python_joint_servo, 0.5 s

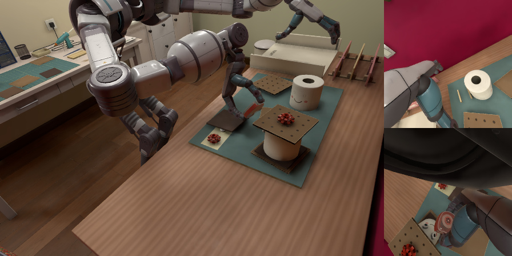R joints 108 44 -79 113 55 -107 -110, 757 -237 913, 81 -33 -49, -56 -17 -81, 66, tips 21 14 153, 30 100 155, 6 100 155. L joints 108 35 -59 96 50 -91 50, 860 117 1022, 0 0 -100, -100 0 0, 119, tips 21 44 130, 30 -160 130, 6 -160 132. Torso joints 357. Base. Camera 951 -938 1396, -42 67 -61, 88 47 -9
right.servo_j([1.890, 0.764, -1.377, 1.967, 0.953, -1.876, -1.923])
right.gripper.move(0.066)
right.move_thumb(0.021, 0.014, 0.153)
right.move_index(0.030, 0.100, 0.155)
right.move_middle(0.006, 0.100, 0.155)
left.servo_j([1.884, 0.606, -1.031, 1.683, 0.868, -1.583, 0.870])
left.gripper.move(0.119)
left.move_thumb(0.021, 0.044, 0.130)
left.move_index(0.030, -0.160, 0.130)
left.move_middle(0.006, -0.160, 0.132)
torso.move(0.357)
base.move(0.000, 0.000, 0.000)

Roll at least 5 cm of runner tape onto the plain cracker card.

right.servo_j([2.125, 0.380, -1.922, 1.713, 0.763, -2.000, -2.046])
right.gripper.move(0.052)
right.move_thumb(0.021, 0.023, 0.153)
right.move_index(0.030, 0.097, 0.154)
right.move_middle(0.006, 0.094, 0.154)
left.servo_j([1.883, 0.606, -1.031, 1.684, 0.867, -1.582, 0.871])
left.move_thumb(0.021, 0.045, 0.130)
left.move_index(0.030, -0.159, 0.130)
torso.move(0.358)
